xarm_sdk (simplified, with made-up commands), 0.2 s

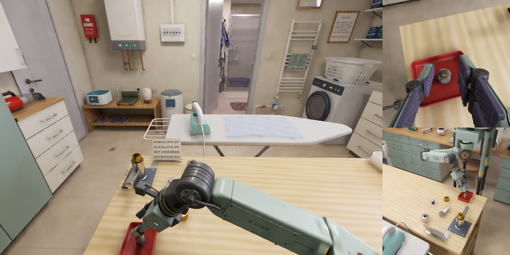R 556 146 91, 17 61 -78, 96 -26 1, 34. Camera 248 2 545, 89 2 -45, 2 -100 0
arm.set_servo_cartesian([556.2, 145.7, 90.6, 179.2, -39.1, 75.2])
arm.set_gripper_position(241)

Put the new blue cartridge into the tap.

arm.set_servo_cartesian([574.7, 120.0, 108.6, 179.2, -39.1, 70.7])
arm.set_gripper_position(270)
